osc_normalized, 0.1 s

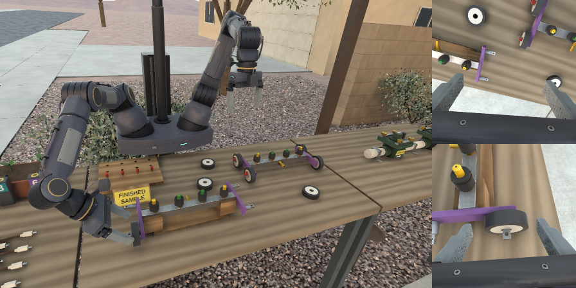R 636 -229 88, 0 69 -73, 100 0 0, 88. L 457 206 354, 9 2 -100, -19 98 0, 110. Base. Camera 1186 -211 641, -81 35 -47, 37 93 6

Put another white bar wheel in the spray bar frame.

[-0.039, 0.054, 0.065, -0.079, 0.002, 0.022, -0.60, 0.035, 0.123, -0.076, 0.014, -0.034, 0.068, -1.00, 0.000, 0.000, 0.000]
